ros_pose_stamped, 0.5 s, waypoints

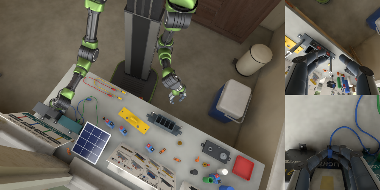R 627 -317 810, 4 -1 -100, -2 100 -1, 7, tips 0 -19 144, 12 6 145, -12 4 146. L 321 399 941, 21 16 -96, -49 87 3, 34, tips 0 26 146, 12 -25 147, -12 -25 147. Base. Camera 843 242 2175, -36 -5 -93, -33 94 8
right_pose: {position: {x: 0.6272, y: -0.3166, z: 0.8102}, orientation: {x: -0.008, y: 1.000, z: -0.003, w: 0.022}}
right_gripper: {position: 0.0070}
right_thumb: {thumb_x: 0.0000, thumb_y: -0.0192, thumb_z: 0.1443}
right_index: {index_x: 0.0115, index_y: 0.0062, index_z: 0.1454}
right_middle: {middle_x: -0.0115, middle_y: 0.0035, middle_z: 0.1463}
left_pose: {position: {x: 0.3211, y: 0.3994, z: 0.9411}, orientation: {x: -0.250, y: 0.959, z: 0.049, w: 0.123}}
left_gripper: {position: 0.0338}
left_thumb: {thumb_x: 0.0000, thumb_y: 0.0260, thumb_z: 0.1458}
left_index: {index_x: 0.0115, index_y: -0.0249, index_z: 0.1467}
left_middle: {middle_x: -0.0115, middle_y: -0.0249, middle_z: 0.1467}
base: {forward: 0.0000, left: 0.0000, turn_left: 0.000}

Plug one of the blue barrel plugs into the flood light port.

right_pose: {position: {x: 0.6403, y: -0.3187, z: 0.8103}, orientation: {x: -0.008, y: 1.000, z: -0.004, w: 0.025}}
right_gripper: {position: 0.0000}
right_thumb: {thumb_x: 0.0000, thumb_y: 0.0018, thumb_z: 0.1353}
right_index: {index_x: 0.0115, index_y: -0.0118, index_z: 0.1354}
right_middle: {middle_x: -0.0115, middle_y: -0.0155, middle_z: 0.1353}
left_pose: {position: {x: 0.3219, y: 0.3993, z: 0.9409}, orientation: {x: -0.251, y: 0.959, z: 0.049, w: 0.119}}
left_gripper: {position: 0.0344}
left_thumb: {thumb_x: 0.0000, thumb_y: 0.0263, thumb_z: 0.1458}
left_index: {index_x: 0.0115, index_y: -0.0253, index_z: 0.1468}
left_middle: {middle_x: -0.0115, middle_y: -0.0253, middle_z: 0.1468}
base: {forward: -0.0001, left: 0.0002, turn_left: 0.000}
